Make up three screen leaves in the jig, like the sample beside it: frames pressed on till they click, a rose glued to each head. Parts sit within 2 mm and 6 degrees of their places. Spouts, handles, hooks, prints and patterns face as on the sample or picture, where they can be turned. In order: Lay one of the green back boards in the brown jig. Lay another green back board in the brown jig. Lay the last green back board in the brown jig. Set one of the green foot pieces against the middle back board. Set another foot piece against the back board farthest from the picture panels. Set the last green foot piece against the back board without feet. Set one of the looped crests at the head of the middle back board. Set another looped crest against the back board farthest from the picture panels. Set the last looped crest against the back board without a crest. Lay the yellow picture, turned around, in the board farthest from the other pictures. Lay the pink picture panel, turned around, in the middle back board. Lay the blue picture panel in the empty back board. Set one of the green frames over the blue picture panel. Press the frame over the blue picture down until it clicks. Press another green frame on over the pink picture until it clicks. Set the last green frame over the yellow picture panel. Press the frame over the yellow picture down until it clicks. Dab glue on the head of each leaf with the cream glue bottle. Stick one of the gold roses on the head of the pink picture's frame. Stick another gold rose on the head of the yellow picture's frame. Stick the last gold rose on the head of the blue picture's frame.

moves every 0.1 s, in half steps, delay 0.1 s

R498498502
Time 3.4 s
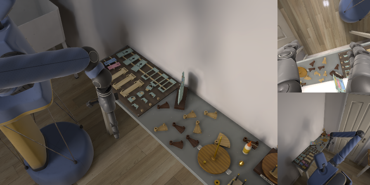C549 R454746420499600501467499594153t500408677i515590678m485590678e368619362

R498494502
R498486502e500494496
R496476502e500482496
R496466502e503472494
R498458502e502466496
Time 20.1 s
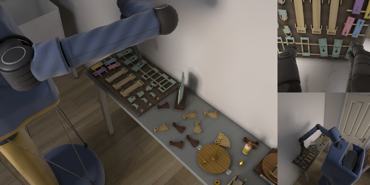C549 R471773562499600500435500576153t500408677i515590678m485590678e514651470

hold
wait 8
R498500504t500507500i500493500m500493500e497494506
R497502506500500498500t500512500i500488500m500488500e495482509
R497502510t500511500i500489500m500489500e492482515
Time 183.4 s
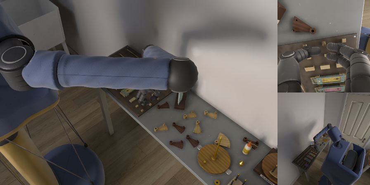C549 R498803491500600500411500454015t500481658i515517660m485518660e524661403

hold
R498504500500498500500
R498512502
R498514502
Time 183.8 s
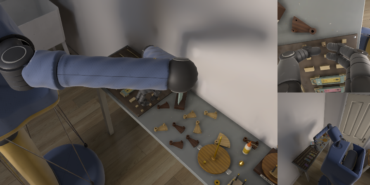C549 R498804491500600500412500453015t500481658i515517660m485518660e524661402

R498510502
R498506500
R496502500
hold
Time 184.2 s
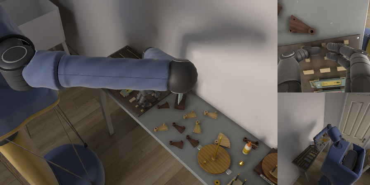C549 R498807491500600500412500453015t500481658i515517660m485518660e524663403

hold
Rt500504500i500496500m500496500
Rt500505500i500495500m500495500
Ri500495500
Rt500504500i500495499m500495500
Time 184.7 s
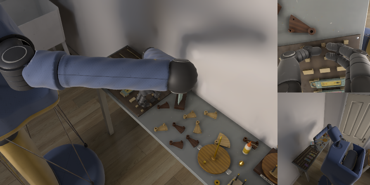C549 R497807491500600500412500453009t500484658i515515660m485515660e524663403

Rt500503500i500495499m500495500
Rt500503500i500495500m500495500
Rt500504500i500496500m500495500
Rt500500499i500500499m500500499
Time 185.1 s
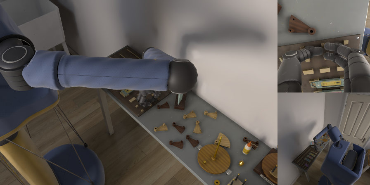C549 R497807491500600500412500453000t500487659i515510660m485510660e524663403

Rt500501498i500498498m500500499
Rt500501498
R498496502t500503499i500496499m500499500
R498486502
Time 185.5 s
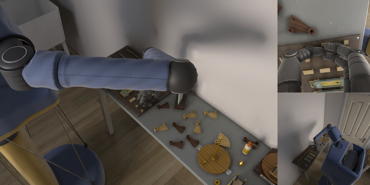C549 R497807491500600500412500453000t500487658i515510660m485508659e524663403

R495474505i500496498
R487470523m500499500
R477472544t500502499e505486543
R466476566t500501499i500497498
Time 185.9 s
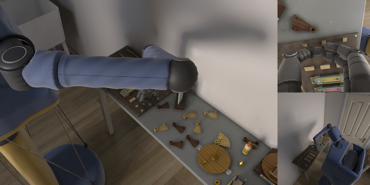C549 R497803493500600500412500453000t500488659i515510661m485508659e524661404

R460482580
R457488588500502500500
R455492587
R458498586500502498500e493508594
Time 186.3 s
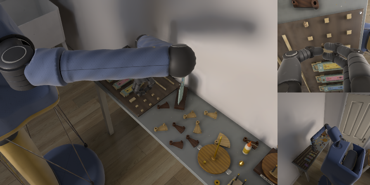C549 R490799507500600500412500453000t500488659i515510661m485507659e524660422

R458502584500502498500e489510593
R463506574e489512577
R471512559500502500500e489516561
R480516536
